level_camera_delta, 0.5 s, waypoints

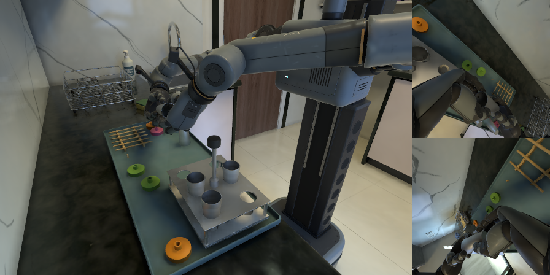R -140 251 642, 45 -25 -86, -36 83 -43, 24, tips 17 26 124, 25 66 125, 6 68 124, -14 43 56. L -106 232 577, -45 27 85, 32 -84 43, 34, tips 16 -20 124, 26 -70 125, 6 -71 124, -13 -40 60. Base. Camera 428, -1 48 88, 100 2 0

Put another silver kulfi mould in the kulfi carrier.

R493510532520495519520t500490500i501511500m500510500r500497509 L545487470480502492485t501484497i499506499m500508498r500499497 B500500500
